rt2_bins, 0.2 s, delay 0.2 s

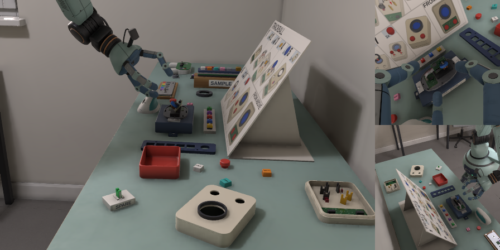R 447 271 111, 70 -47 -54, -70 -27 -67, 66, tips 0 -41 147, 35 20 146, -35 21 146. Base. Camera 271 -725 375, 24 91 -35, 97 -24 2

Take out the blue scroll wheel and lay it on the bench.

0 127 120 124 88 147 179 138 128 128 128 128 128 128 128 128 128 128 128 128
